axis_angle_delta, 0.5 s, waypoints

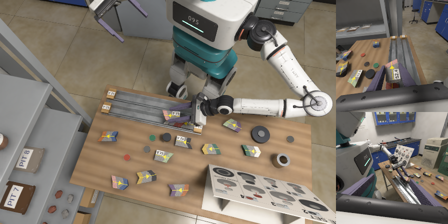R 293 -188 353, 1 92 -40, 96 -11 -25, 128. L 416 98 88, 42 -69 -59, -85 -52 0, 47. Base. Camera 725 333 1032, -30 -25 -92, -61 79 -2

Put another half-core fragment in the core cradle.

right position: 0.0 0.0 0.0; rotation: -0.85 -0.30 -0.43 0.1
left position: -9.4 3.3 -0.8; rotation: -0.02 0.04 -1.00 7.2; gripper: 3.5
base: 0.0 0.0 0.0
